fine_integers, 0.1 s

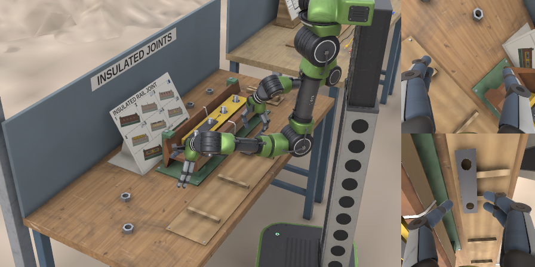R 293 -73 105, 0 0 -100, -94 34 0, 56, tips 0 -37 145, 12 36 146, -12 36 147. L 543 343 144, 47 -1 -88, 41 -88 23, 126, tips 0 75 145, 12 -74 146, -12 -73 147. Base. Camera 138 2037 1415, 16 -83 -54, -98 -18 0
29347,-7299,10454,18017,-25693,-48,5610,0,-3725,14532,1152,3613,14644,-1151,3577,14667,54258,34289,14381,28433,7132,7038,12610,0,7518,14543,1151,-7394,14643,-1151,-7343,14701,0,0,0

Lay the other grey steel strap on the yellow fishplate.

29262,-7558,9456,18014,-25692,-65,5657,0,-3751,14534,1151,3567,14712,-1151,3611,14671,54309,34259,14367,28438,7128,7047,12610,0,7519,14542,1151,-7340,14670,-1152,-7296,14710,0,6,-1
